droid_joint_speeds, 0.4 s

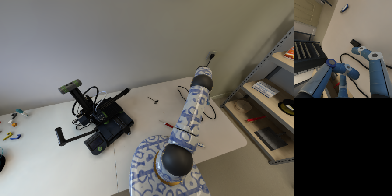R joints 42 66 -1 52 -28 96 -36, 343 -422 870, -71 0 -71, 71 -1 -71, 48, tips 0 29 102, 30 17 146, -30 17 146. Torso joints 510. Base. Camera 13 130 1529, 61 -17 -78, -27 -96 0

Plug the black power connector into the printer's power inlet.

[-0.02, 0.13, 0.00, -0.02, 0.02, -0.08, 0.07, 0.66, 0.000, 0.000, 0.000, 0.000, 0.000, 0.000, 0.000, 0.000, 0.000, 0.000, 0.000, 0.000, 0.000]
